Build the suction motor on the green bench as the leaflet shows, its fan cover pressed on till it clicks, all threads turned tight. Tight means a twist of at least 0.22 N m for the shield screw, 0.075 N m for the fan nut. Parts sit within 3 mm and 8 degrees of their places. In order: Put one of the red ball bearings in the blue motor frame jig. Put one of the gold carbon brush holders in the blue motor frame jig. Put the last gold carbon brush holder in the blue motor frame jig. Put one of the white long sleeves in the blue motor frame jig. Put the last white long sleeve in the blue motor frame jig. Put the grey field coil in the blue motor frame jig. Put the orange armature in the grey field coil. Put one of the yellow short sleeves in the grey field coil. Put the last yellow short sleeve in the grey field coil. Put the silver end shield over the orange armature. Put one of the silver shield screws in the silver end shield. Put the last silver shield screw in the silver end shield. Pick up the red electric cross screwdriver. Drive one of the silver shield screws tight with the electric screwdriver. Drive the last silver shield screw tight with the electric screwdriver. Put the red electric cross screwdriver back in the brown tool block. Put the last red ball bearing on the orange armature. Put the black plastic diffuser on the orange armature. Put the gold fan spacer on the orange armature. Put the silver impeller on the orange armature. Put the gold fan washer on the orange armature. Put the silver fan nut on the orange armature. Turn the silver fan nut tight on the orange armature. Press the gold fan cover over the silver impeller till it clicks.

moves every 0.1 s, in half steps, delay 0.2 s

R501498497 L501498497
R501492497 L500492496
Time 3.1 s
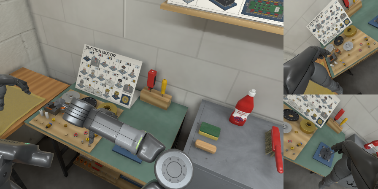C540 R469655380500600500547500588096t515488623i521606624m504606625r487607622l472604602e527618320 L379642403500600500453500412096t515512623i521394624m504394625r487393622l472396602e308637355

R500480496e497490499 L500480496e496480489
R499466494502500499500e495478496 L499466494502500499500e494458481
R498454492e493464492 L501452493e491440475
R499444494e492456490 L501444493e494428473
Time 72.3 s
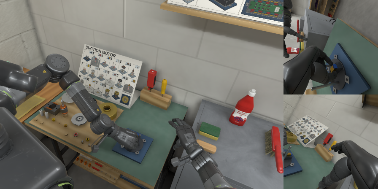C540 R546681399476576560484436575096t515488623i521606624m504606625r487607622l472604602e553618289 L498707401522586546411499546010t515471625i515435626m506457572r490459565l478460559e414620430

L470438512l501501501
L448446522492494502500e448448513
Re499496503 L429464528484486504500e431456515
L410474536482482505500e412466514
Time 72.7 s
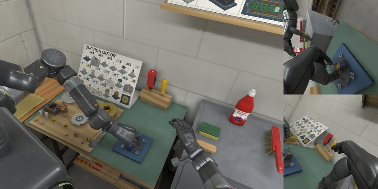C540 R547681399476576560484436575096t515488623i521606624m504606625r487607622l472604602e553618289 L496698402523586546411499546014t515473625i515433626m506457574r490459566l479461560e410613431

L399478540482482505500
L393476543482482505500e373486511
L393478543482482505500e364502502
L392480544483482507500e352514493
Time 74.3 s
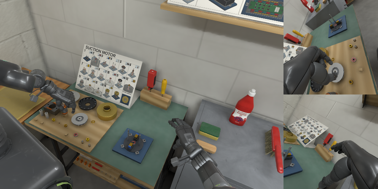C540 R546681399476576560484436575096t515488623i521606624m504606625r487607622l472604602e553618289 L414686434502600504400502499014t515473625i515433626m506457574r490459566l479461560e319621405

L393506543482482501500e475524454
L401506541482482501500e482516467
L416510535484484500500e492510482
L435526527487490501500
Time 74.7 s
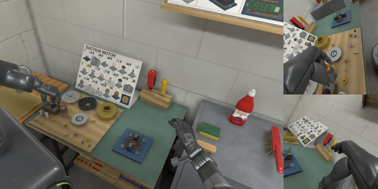C540 R546681399476576560484436575096t515488623i521606624m504606625r487607622l472604602e553618289 L392687442503600492401501487014t515473625i515433626m506457574r490459566l479461560e312625394

L458538519494494501500
L475544509
L492532502
L500518500
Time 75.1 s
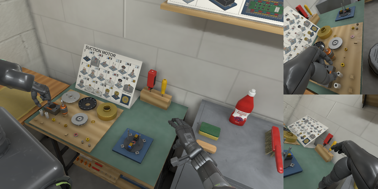C540 R546681399476576560484436575096t515488623i521606624m504606625r487607622l472604602e553618290 L378692448504598483402500479014t515473625i515433626m506457574r490459566l479461560e311627392

Le502490508
L502500499
hold
hold
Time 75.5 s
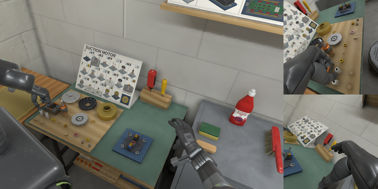C540 R546681399476576560484436575096t515488623i521606624m504606625r487607622l472604602e553618290 L377697448504598483402500478014t515473625i515433626m506457574r490459566l479461560e311626393

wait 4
L504498498
L505498497
hold
L502498499
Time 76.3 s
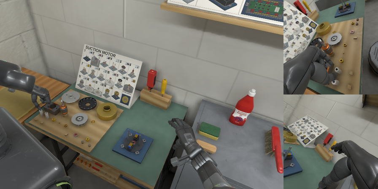C540 R546681399476576560484436575096t515488623i521606624m504606625r487607622l472604602e553618289 L377697448504598483402500479014t515473625i515433626m506457574r490459566l479461560e311625393

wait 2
L504508498
L505518497
L504532495
L504540498e512490521
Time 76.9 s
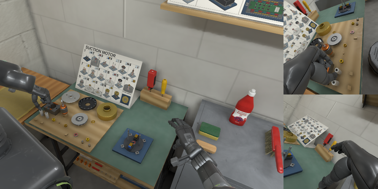C540 R546681399476576560484436575096t515488623i521606624m504606625r487607622l472604602e553618289 L378698448504599483402500479014t515473625i515433626m506457574r490459566l479461560e312625394

L503538496e511484524
L502528499
L502514499
hold
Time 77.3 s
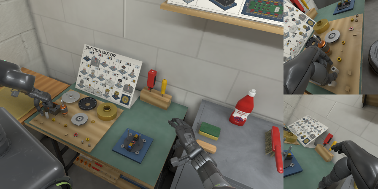C540 R546681399476576560484436575096t515488623i521606624m504606625r487607622l472604602e553618289 L378705448504598483402500479014t515473625i515433626m506457574r490459566l479461560e314623397

L501498497
hold
hold
hold
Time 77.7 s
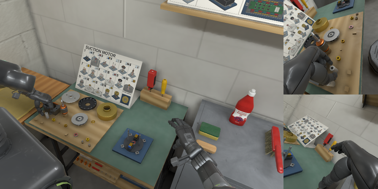C540 R546681399476576560484436575096t515488623i521606624m504606625r487607622l472604602e553618289 L378707448504598483402500479014t515473625i515433626m506457574r490459566l479461560e314622399

Lt500494500i500507500
hold
Lt500494500i501508500
Lt500495500i501508500
Lt500497500
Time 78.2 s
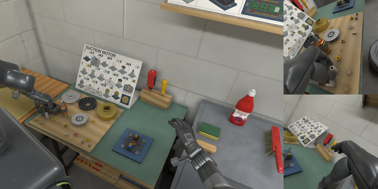C540 R546681399476576560484436575096t515488623i521606624m504606625r487607622l472604602e553618289 L378707448504598483402500479006t515469625i515438626m506457574r490459566l479461560e314622398

Lt500496498i501506497m500500499l500500499
Lt501491497i502510496m500500497r500500498l500500498
Lt501487496i502512495r500500497l501500497
Lt501487496m500500497
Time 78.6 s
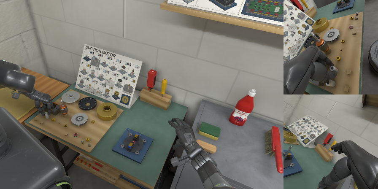C540 R546681399476576560484436575096t515488623i521606624m504606625r487607622l472604602e553618289 L378707448504598483402500479004t515468625i516442626m506457574r490459566l479461559e314622398

Lt501487496m500500497r500500497l501500497
Lm500500497r500500497
Lt501488497m500500497l500500497
Li502512496m500500497r500500497
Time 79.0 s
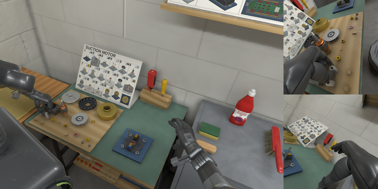C540 R546681399476576560484436575096t515488623i521606624m504606625r487607622l472604602e553618289 L378707448504598483402500479003t515467624i516442626m506456570r490460562l479461556e314622398

L502496499
L502486499t501488496m500500497r500499497l500499498
L502470499
L505442497m500500497
